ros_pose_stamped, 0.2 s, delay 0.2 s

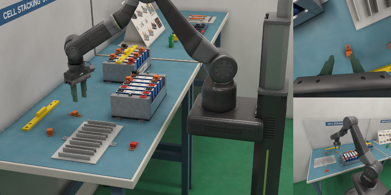R 615 164 80, -1 -1 -100, 32 95 -1, 43. Base. Camera -181 1769 845, 27 -87 -40, -96 -29 -3
pose: {position: {x: 0.6147, y: 0.1635, z: 0.0797}, orientation: {x: -0.163, y: -0.987, z: 0.003, w: 0.003}}
gripper: {position: 0.0427}
base: {forward: 0.0000, left: 0.0000, turn_left: 0.000}

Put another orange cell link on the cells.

pose: {position: {x: 0.6339, y: 0.1816, z: 0.0575}, orientation: {x: -0.110, y: -0.994, z: 0.003, w: -0.001}}
base: {forward: 0.0000, left: -0.0001, turn_left: 0.000}
